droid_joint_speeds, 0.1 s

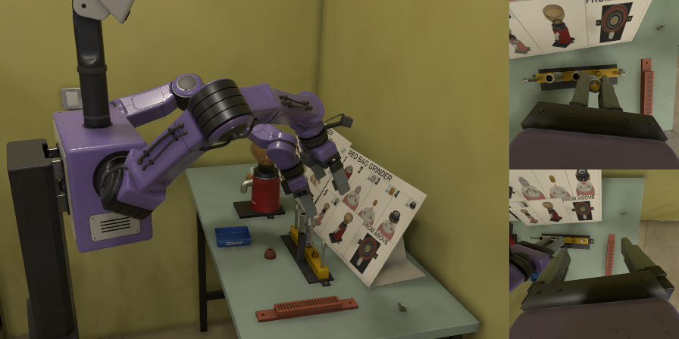R joints 152 39 34 106 96 63 27, 568 -230 333, 44 1 -90, 3 -100 0, 94. L joints 111 0 56 72 89 55 31, 608 -79 178, 39 -19 -90, -42 -91 2, 21. Torso joints 840. Base. Camera -103 -1210 814, 40 84 -36, 91 -42 1

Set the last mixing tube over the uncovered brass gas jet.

[0.00, 0.00, 0.00, 0.01, 0.00, 0.00, 0.01, 0.00, -0.31, -0.19, -0.02, -0.36, 0.00, -0.07, -0.25, 1.00, 0.000, 0.000, 0.000, 0.00]
